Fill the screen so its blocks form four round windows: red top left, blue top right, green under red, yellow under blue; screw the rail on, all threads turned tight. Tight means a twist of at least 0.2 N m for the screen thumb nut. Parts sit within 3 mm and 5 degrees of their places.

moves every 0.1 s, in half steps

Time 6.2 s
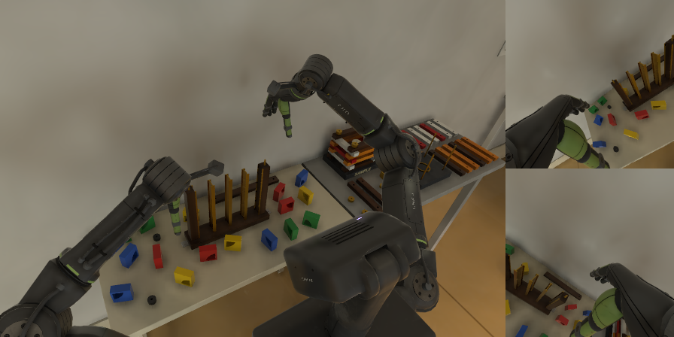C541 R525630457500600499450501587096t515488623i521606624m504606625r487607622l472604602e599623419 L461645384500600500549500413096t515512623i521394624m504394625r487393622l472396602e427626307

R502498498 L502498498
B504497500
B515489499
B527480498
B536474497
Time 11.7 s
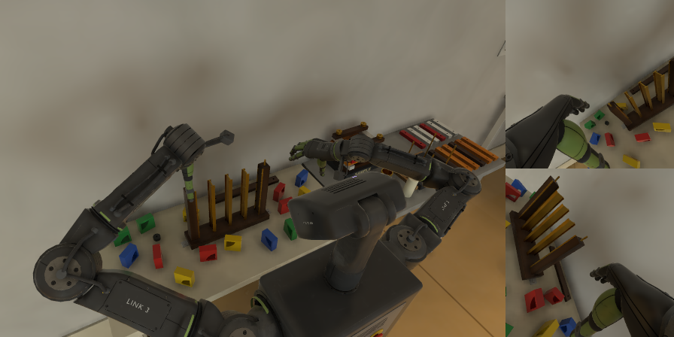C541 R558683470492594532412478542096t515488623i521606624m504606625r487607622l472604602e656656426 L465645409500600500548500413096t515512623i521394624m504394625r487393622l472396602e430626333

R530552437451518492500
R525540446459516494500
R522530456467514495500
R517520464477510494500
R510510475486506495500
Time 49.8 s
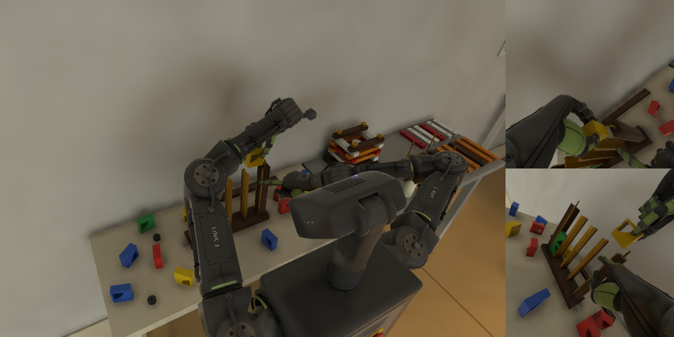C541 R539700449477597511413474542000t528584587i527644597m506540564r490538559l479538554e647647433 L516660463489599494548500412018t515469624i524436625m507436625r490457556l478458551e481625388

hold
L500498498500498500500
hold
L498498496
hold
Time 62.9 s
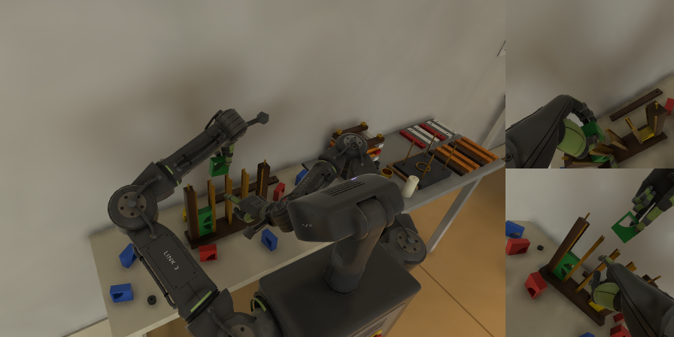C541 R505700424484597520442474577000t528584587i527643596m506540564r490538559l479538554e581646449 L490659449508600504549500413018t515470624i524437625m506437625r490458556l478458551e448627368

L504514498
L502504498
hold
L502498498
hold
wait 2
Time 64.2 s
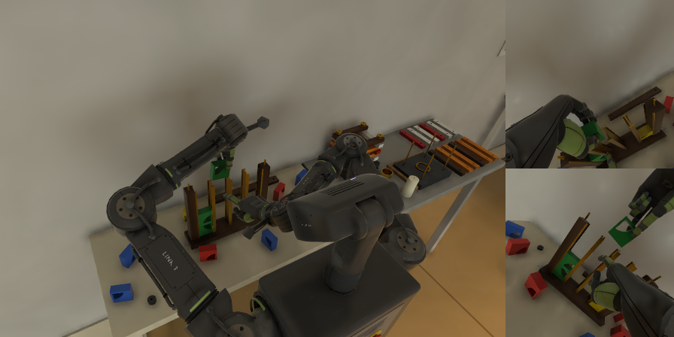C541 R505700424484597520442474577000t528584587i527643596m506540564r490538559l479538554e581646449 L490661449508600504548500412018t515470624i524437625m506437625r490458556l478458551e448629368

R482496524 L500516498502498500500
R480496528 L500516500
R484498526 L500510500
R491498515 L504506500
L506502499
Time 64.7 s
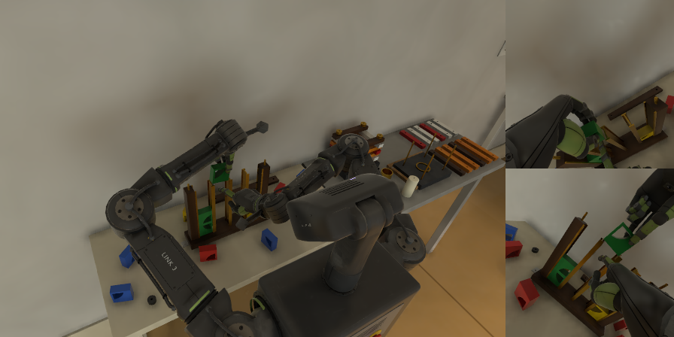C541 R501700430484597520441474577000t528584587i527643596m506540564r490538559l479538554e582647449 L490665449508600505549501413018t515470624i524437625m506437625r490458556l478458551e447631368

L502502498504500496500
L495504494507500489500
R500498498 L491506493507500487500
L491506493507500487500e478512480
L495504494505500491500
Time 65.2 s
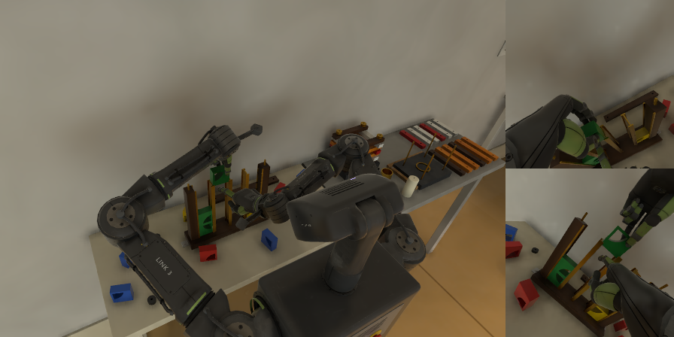C541 R501700430484597520442474577000t528584587i527643596m506540564r490538559l479538554e582647449 L489667449517598510549501413018t515470624i524437625m506437625r490458556l478458551e442634365

hold
hold
hold
hold
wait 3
R500496496
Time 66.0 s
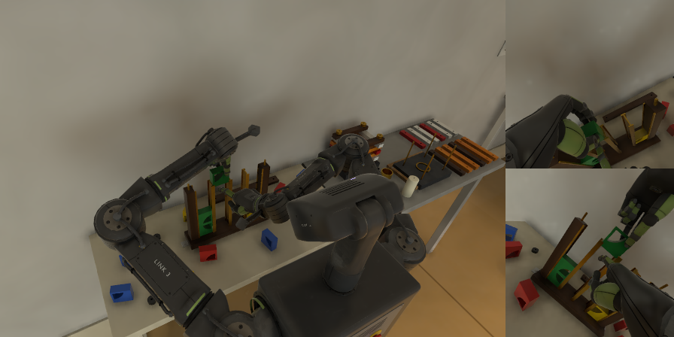C541 R501700430484597520442474577000t528584587i527643596m506540564r490538559l479538554e582647449 L489667448518598511549501413018t515470624i524437625m506437625r490458556l478458551e442634364

hold
hold
hold
L502510498
L502522498
L500526498
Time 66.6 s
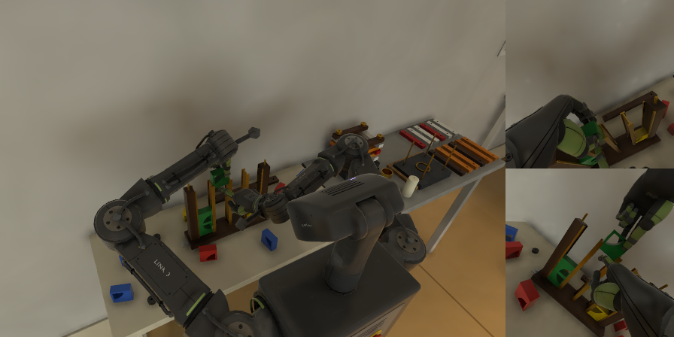C541 R500700430484597520442474577000t528584587i527643596m506540564r490538559l479538554e582647449 L489669448518598511549501413018t515470624i524437625m506437625r490458556l478458551e441635364

L500520498
Ri500500501 L502510498
Ri500499501 L502504496
Ri499500501
Ri499502498
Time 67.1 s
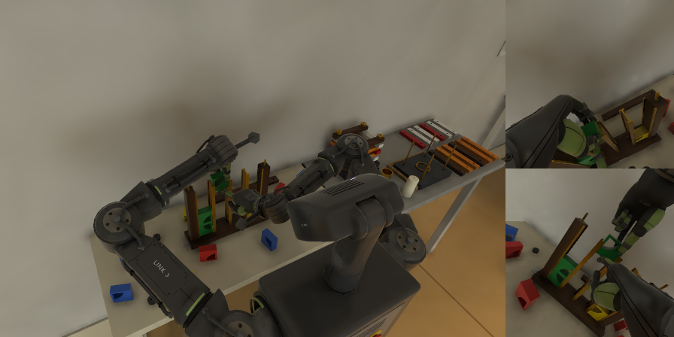C541 R500700430484597520441474577000t528584587i527640600m506540564r490538559l479538554e582647449 L489672448518598511549501413018t515470624i524437625m506437625r490458556l478458551e441637364

Ri499504495 Lt503480493i498511496m500509496
Ri499507492 Lt501493498i499504499m500503499
Ri499507491 Lt500501500i500499500m500499500
Ri499508490 Lt500503500i500497500m499497500
R500496500 Lt500505500i500495500m500495500
Ri500504494 Lt500510500i500489500m500490500r500500503l501501504
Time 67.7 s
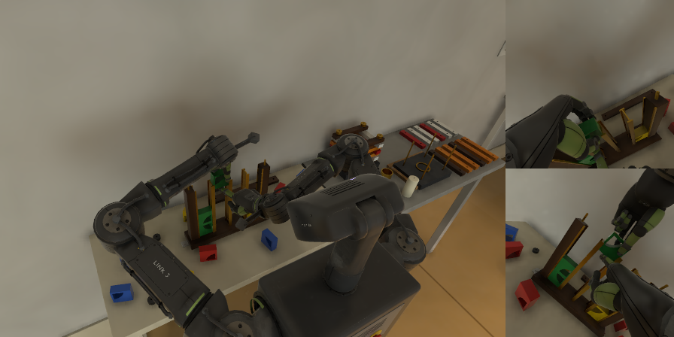C541 R500700430484597520441474577000t528584587i526648591m506540564r490538559l479538554e582647449 L489673448518598511549501413027t515475624i524432625m506432625r490458556l478458551e440637364

Ri501500500 Lt500508500i500491500r500501504l500501503
Ri502497503 Lt500505501i500495500m500495500r500502507l501502506
Ri503493509 Lm500499500r500501504l500501503
Ri502492509 Lr500500504l500500503
Ri500496505 Lt500499500r500500502l500500502
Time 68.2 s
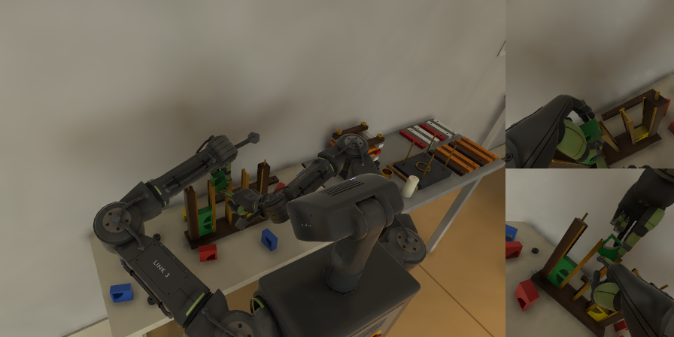C541 R500700430484597520442474577000t528584587i529640600m506540564r490538559l479538554e582647449 L489673448518598511549501413041t515481625i524425625m506425625r490459563l478460557e440637364

Ri498500499 Lr500500502
R502502498i496505495 L500496500r500500502
R502518498i495507491 L500480500r500500502l501500501
R502538498i495507491e492518501 L496464502502502498500r500501501
R502556500i498504494 L479466514503508492500
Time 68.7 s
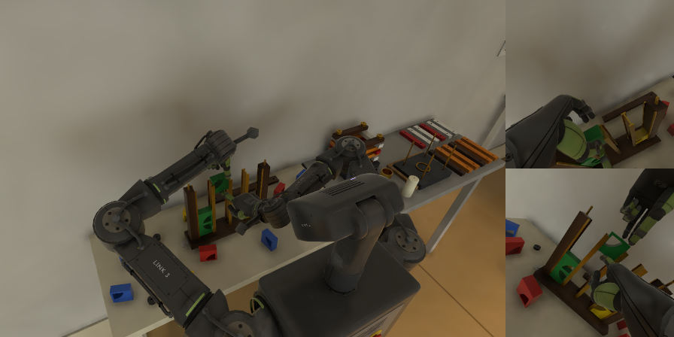C541 R501706430484597521441474577000t528584587i523647592m506540564r490538559l479538554e581649449 L488668449520597512548501412040t515481624i524426625m506425625r490460566l479461559e441636364

R500568500i502500501 L456480526507514485500l500500501
R500576498i505496505 L437508538508520481500
R500576498i505494507e488546499 L424536543508522477500
R500574498e488540497 L425560537508524475500
R502572498i500499501 L432576526510524477500
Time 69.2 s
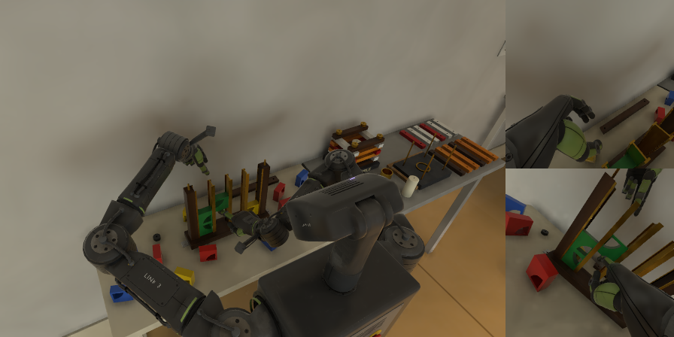C541 R500727430484597520441474577000t528584587i528642598m506540564r490538559l479538554e578662449 L470676460542590511529498404040t515481624i524426625m506425625r490460566l479461560e434649360

R504570500i499501499 L443586511510522477500
R504566500i497501499 L452592498508520477500e489578485
R502554498i497501499 L459596488506520477500e495576486
R502538498 L466596481504520480500e501574486
R509522489i500501500 L476598478504516482500e505572491
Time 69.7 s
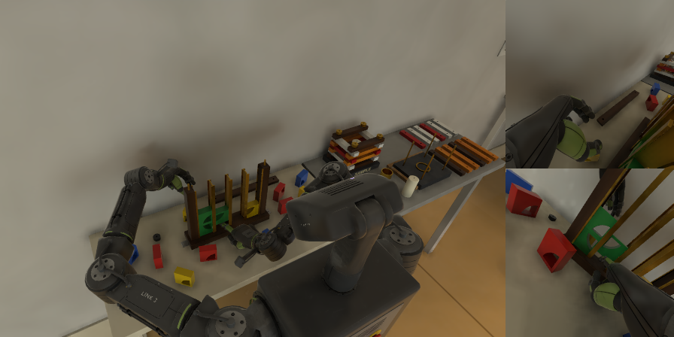C541 R501742429484597521441474577000t528584587i525643597m506540564r490538559l479538554e577673448 L459702458562578505510499400040t515481624i524426625m506425625r490460566l479461560e432671356

R516510480i501501500 L484592481503512486500e510560497
R520500474i503501499 L493570489501508492500
R522496472i504502497e496504498 L501544494502506496500
R527482469500494498500i503503496e500488502 L504522498
R532468473498488498500i500503496 L502510500
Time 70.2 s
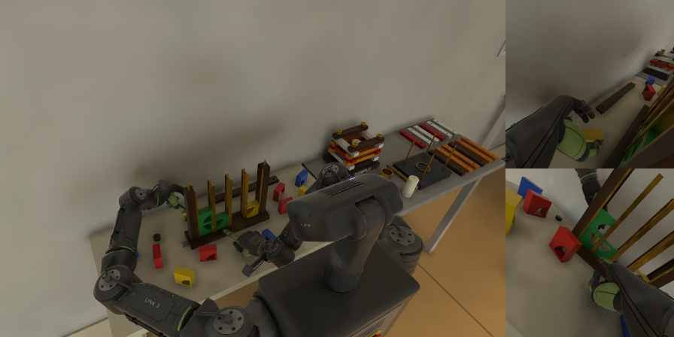C541 R506741422484597520439475575000t528584587i529645596m506540564r490538559l479538554e576674448 L457717456567574503504500400040t515481624i524426625m506425625r490460566l479461560e434682355

R535460493496480498500i499503496
R539458515494470499500i498500499
R541456532492466499500i499498502e612426518
R542454544490464497500i499497503
R543452548490464497500
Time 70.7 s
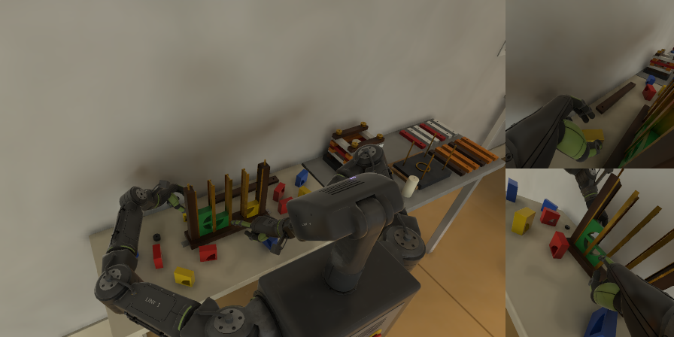C541 R517729429482598508419481556000t528584587i527644596m506540564r490538559l479538554e601658452 L457717456567574503504500400040t515481624i524426625m506425625r490460566l479461560e434682355

R545450550492464497500
R547444554492466497500e613436466
R551436554492468499500e605446456
R556426547498478502500e600464451
R558420537507492505500e598490449
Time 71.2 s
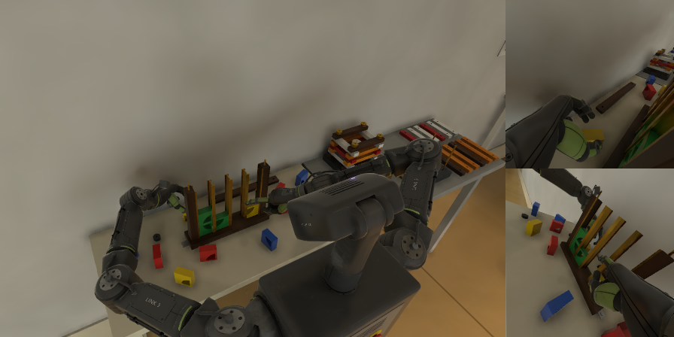C541 R531712443482598499408483534000t528584587i527643597m506540564r490538559l479538554e632643441 L457717456567574503504500400040t515481624i524426625m506425625r490460566l479461560e434682355

R552426519511506507500e586522454
R543436510513516509500e569532460
R525458512512516505500
R505476516508512503500
R497488512
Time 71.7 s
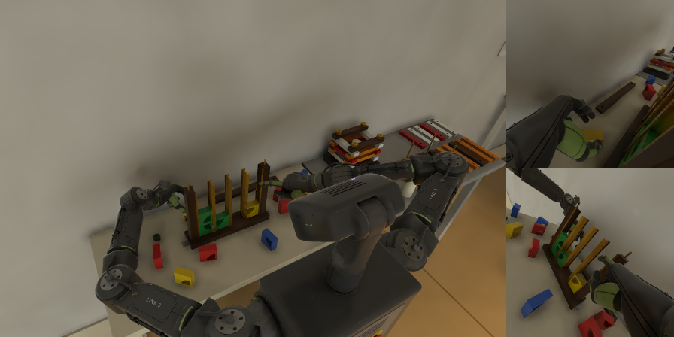C541 R539700448476597511413474542000t528584587i527643597m506540564r490538559l479538554e647647432 L457717456567574503504500400040t515481624i524426625m506425625r490460566l479461560e434682355

hold
hold
hold
L500510498
L500522502498500500500
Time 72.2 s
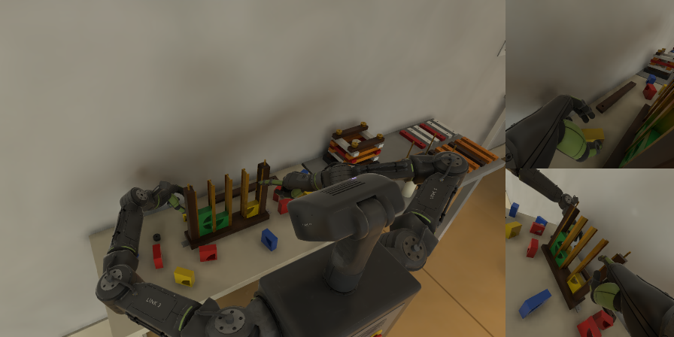C541 R539700448477597511413474542000t528584587i527643597m506540564r490538559l479538554e647647432 L457719456567574503504500400040t515481624i524426625m506425625r490460566l479461560e434682355

R500498498 L500528502
L500528500
L502526498
L502520498
L500512498
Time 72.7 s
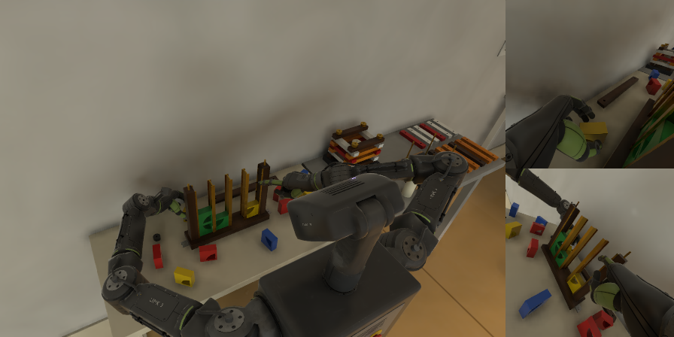C541 R539700448477597511413474542000t528584587i527643597m506540564r490538559l479538554e647647432 L457726457567574502504499400040t515481624i524426625m506425625r490460566l479461560e436686357

hold
hold
hold
Lt500488500i499512500m500512500
hold
Lt500488500i500513500m500512500
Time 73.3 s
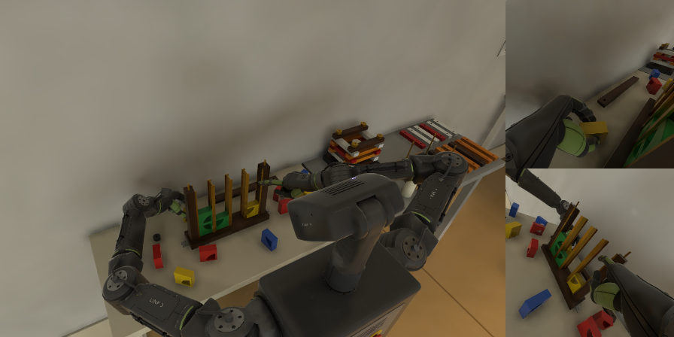C541 R539700448477597511413474542000t528584587i527643597m506540564r490538559l479538554e647647432 L457726457567574502504499400022t515472625i523436626m506435626r490460566l479461560e437686357

Lt500497499i500502499m500501499
Lt501487495i499504497m500504497r500499498l500500498
Lt502476491i498508496m499509495r500500497
L500490498t502474490i498512496m499512495r500500497l501500497
L500474498i498513496m499513495r500500497
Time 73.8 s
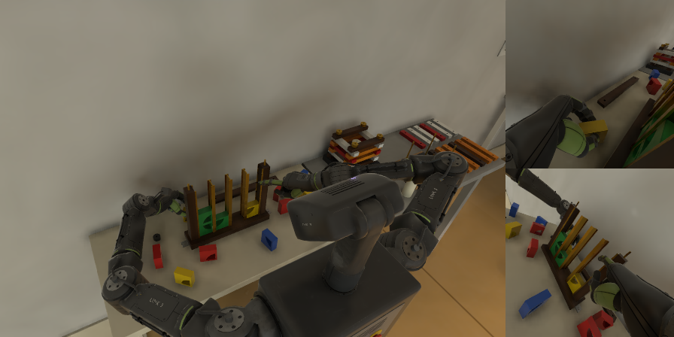C541 R539700448477597511413474542000t528584587i527643597m506540564r490538559l479538554e647647432 L457725457567574502504499400019t516469624i523436625m506435625r490460563l479460557e436686357

L498458496i498514496r500500497l501499498
L495446494t502475491r500500497l501500498
L483444489500496500500r500500497l500500498
L460454478500492500500
L437476466502488500500r500499497l500500498e476486462
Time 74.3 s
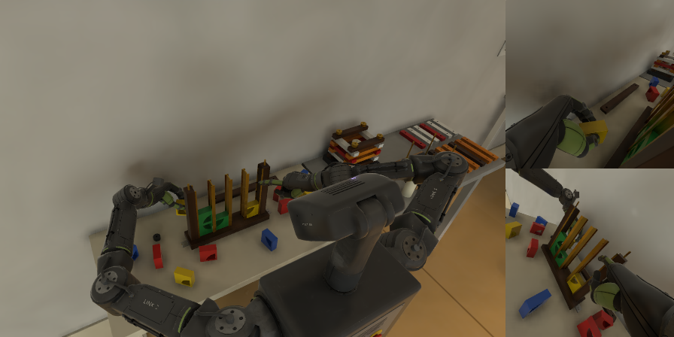C541 R539700448477597511413474542000t528584587i527643597m506540564r490538559l479538554e647647432 L451713454567574505508500400019t516470624i523437625m506436624r490460559l479460554e433681353

L420502457500486500500e480496456
L411510454500484500500l500499498e482500457
L409504454500484500500e486498457
L411494452500484500500r499499499e486494461
L411484454500484500500e489488465
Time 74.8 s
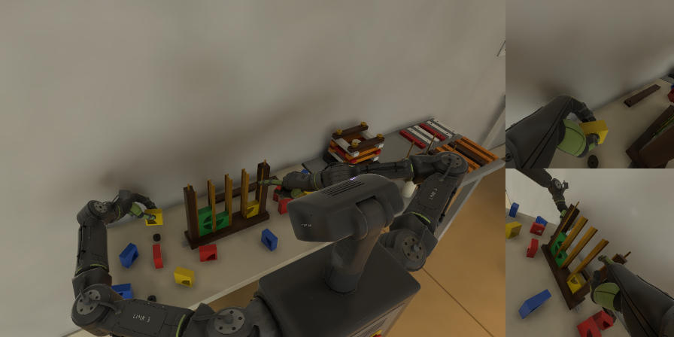C541 R538700448477597511413474542000t528584587i527643597m506540564r490538559l479538554e647647432 L426714442565574515523500403019t516470624i523437625m506436624r490459557l478459552e427679341

L420494459500484500500r499499499l500499499
L437518468500488500500
L458538478500492500500
L481542488500494500500
L495536494
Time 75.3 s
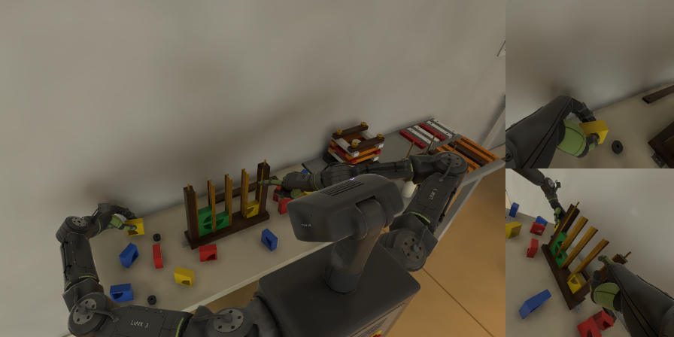C541 R538700448477597511413474542000t528584587i527643597m506540564r490538559l479538554e647647432 L413721436564574521532499405019t516470624i523437625m506436624r490458556l478458551e427681337

L500526498
L502518500
L502516500
L502512500
L502506498
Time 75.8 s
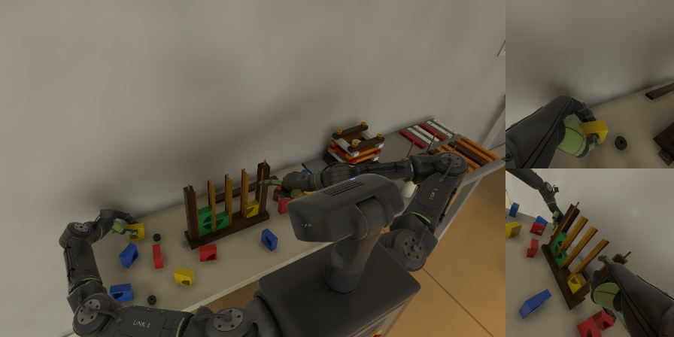C541 R538700448477597511413474542000t528584587i527643597m506540564r490538559l479538554e647647432 L413726436564574521532500405019t516470624i523437625m506436624r490458556l478458551e428684338

L502500498
Lt501475490r500499500
hold
hold
hold
hold
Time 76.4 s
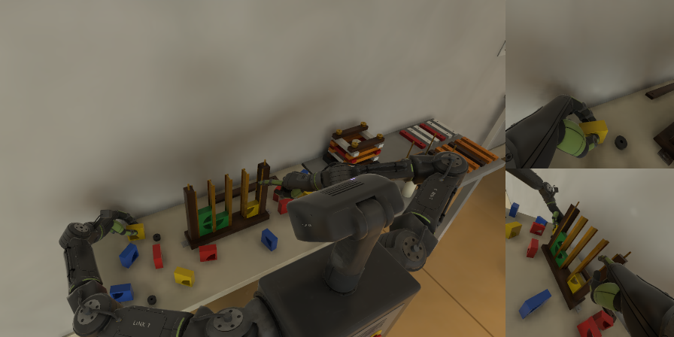C541 R538700448477597511413474542000t528584587i527643597m506540564r490538559l479538554e647647432 L413726436564574521532500405018t515469624i523437625m506435625r490457556l478458551e428684338

L502496500
hold
hold
hold
L502498498t500487496i500507498m500506498
Lt501500500i500501500m500501500
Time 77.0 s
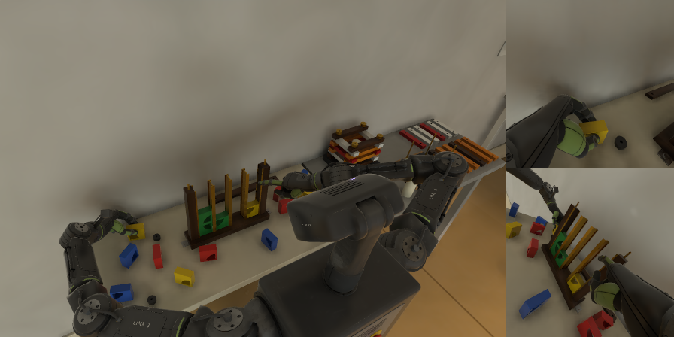C541 R538700448477597511413474542000t528584587i527643597m506540564r490538559l479538554e647647432 L413726436564574521532500405019t515470624i523437625m506435625r490457556l478458551e428684338

Lt500502500i500498500m500498500
Lt500503500i499495500m500496500
Lt500508500i500490500m500491500r500501502l500501501
Lt500509500m500491500r500503503l500500503
Lt500506500i501495500m500495500r500502506l500501504
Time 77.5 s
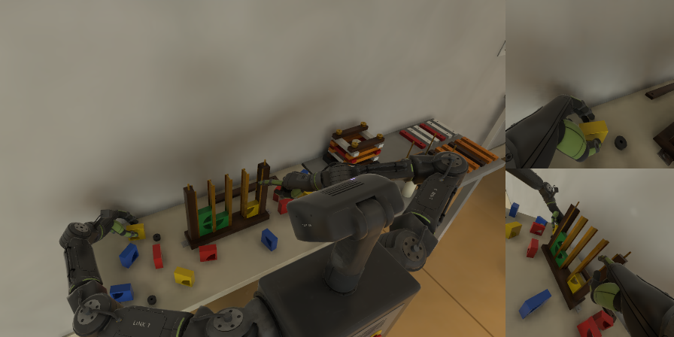C541 R538700448477597511413474542000t528584587i527643597m506540564r490538559l479538554e647647432 L413726436564574521532500405038t515479624i523427625m506426625r490459558l478459553e428684338

Lm500499500
Lr500500503l501502505
Lr500500502l501502503
Lr500500502l501501503
Lr500500502
L502488500r500500502
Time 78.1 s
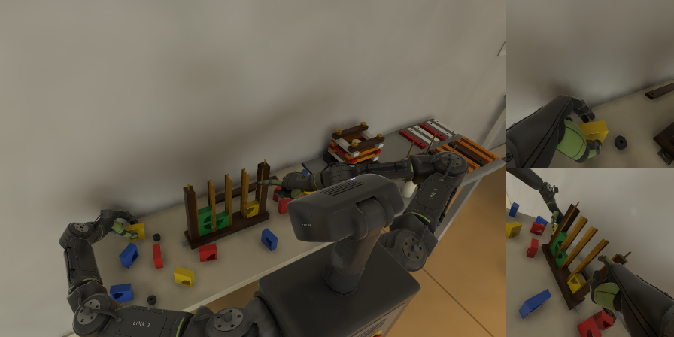C541 R538700448477597511413474542000t528584587i527643597m506540564r490538559l479538554e647647432 L413726436564574521532500405039t515480624i524426625m506426625r490460564l479461559e428684338

L502474500r500500502l500500501
L502460498
L502452498
L502456500500500504500
L502472500499502506500
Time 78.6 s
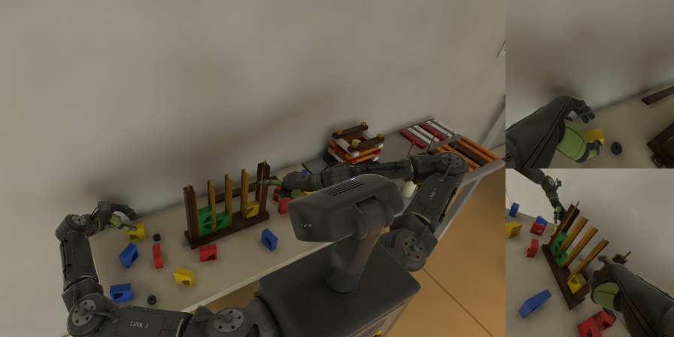C541 R538700448477597511413474542000t528584587i527643597m506540564r490538559l479538554e647647432 L413717436563575521532500405039t515480624i524426625m506426625r490460566l478461560e426680336

L502484500495504512500e496476498
L504490500492504523500e493474495
L504490500493506529500
L506494499491506531500
L506494501491506533500
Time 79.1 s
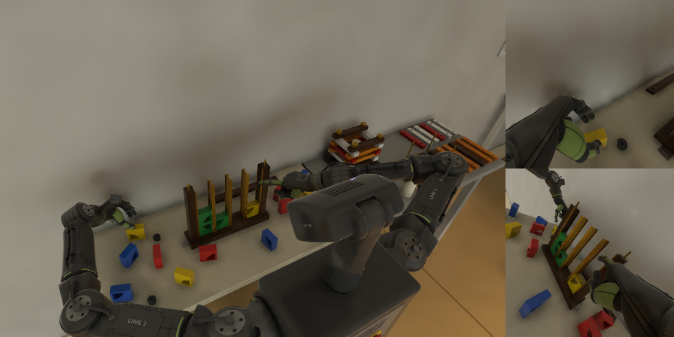C541 R538700448477597511413474542000t528584587i527643597m506540564r490538559l479538554e647647432 L413715436546588514528500404039t515480624i524426625m506426625r490460566l478461560e425675336

L506494501491508533500
L506494499491508533500
L506494499491506533500
L506494499493506533500
L506494501493506531500
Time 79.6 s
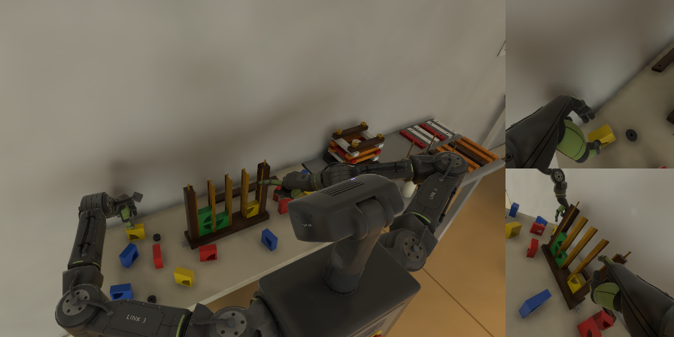C541 R538700448477597511413474542000t528584587i527643597m506540564r490538559l479538554e647647432 L413715436516599504522500402039t515480624i524426625m506426625r490460566l478461560e424670336

L506498499494506527500
L506500499496504518500
L502502498497502510500
L502500500499502506500
hold
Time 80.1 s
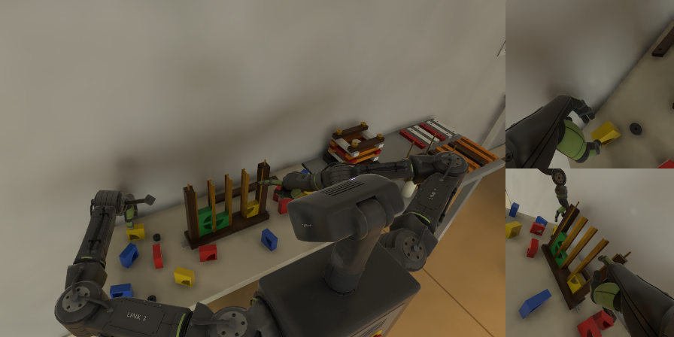C541 R538700448477597511413474542000t528584587i527643597m506540564r490538559l479538554e647647432 L414715436500600500519500402039t515480624i524426625m506426625r490460566l478461560e424668336

hold
hold
L502514498500496500500e500496498
L502530498500494500500e500502502
L502534500500494502500
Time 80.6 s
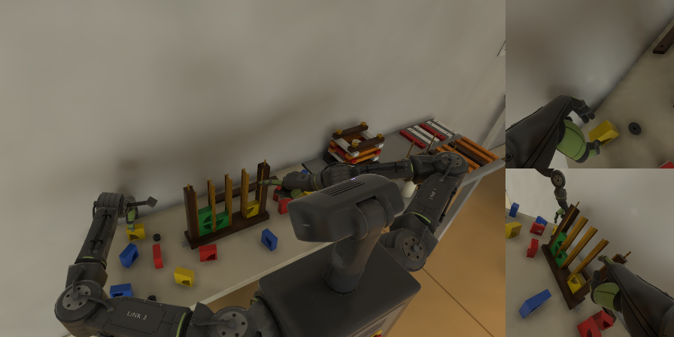C541 R538700448477597511413474542000t528584587i527643597m506540564r490538559l479538554e647647432 L414718436500600500521500402039t515480624i524426625m506426625r490460566l478461560e424668336

L502532498
L502528498
L502526498
L502514500
hold
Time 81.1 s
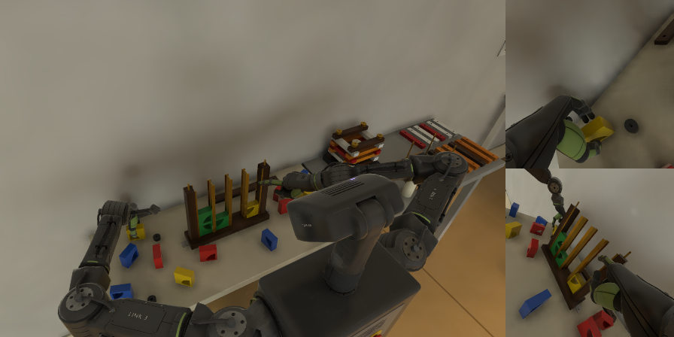C541 R538700448477597511413474542000t528584587i527643597m506540564r490538559l479538554e647647432 L414726436500600500522500403039t515480624i524426625m506426625r490460566l478461560e425671337

hold
Lt500495500i500505500m500505500
Lt500489500i500511500m500511500
Lt500489500i500511500m500511500
Lt500490500m500510500
Lt500502500i500499500m500502500
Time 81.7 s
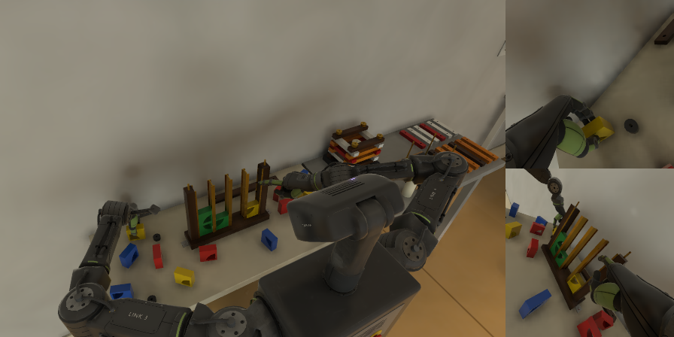C541 R538700448477597511413474542000t528584587i527643597m506540564r490538559l479538554e647647432 L414726436500600500522500403021t515472625i524436626m506436626r490460566l478461560e425671337

Lt501492497i499505498m500503498r500500499l501500499
Lt502480494i499510497m500508496r500500497l501500497
Lt503472490i498514496m499512495
L502494498i498513496m499512495r500500497
L502482498t503473490i498515495m499514494r500500497l501500497
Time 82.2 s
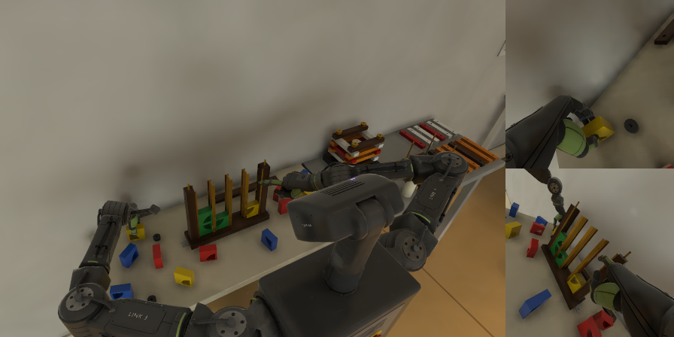C541 R538700448477597511413474542000t528584587i527643597m506540564r490538559l479538554e647647432 L414726436500600500522500403018t515470624i524437625m506437625r490460563l479461557e425671337

L500466500
L502450500500498500500r500500497
L508436501r500499497l500500498
L523424510500498500500
L538414517500496502500
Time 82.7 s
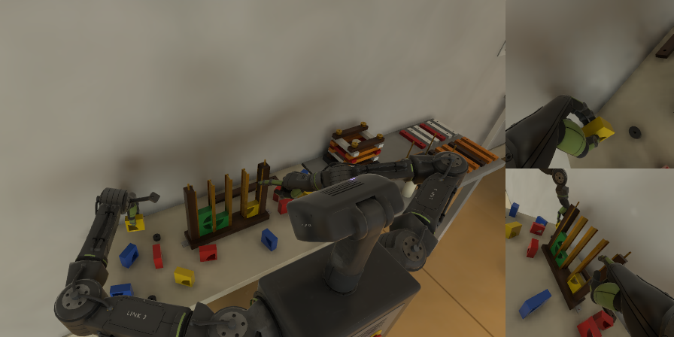C541 R538700448477597511413474542000t528584587i527643597m506540564r490538559l479538554e647647432 L416712437500600500524500403018t515470624i524437625m506437625r490460559l479461553e424666337

L554418523498496502500r500499498l500499498
L567424528498494502500e507464537
L573434530500494502500e512464541
L577440531500494502500r499499499l500499499e516468543
L579442531498494502500e523466554
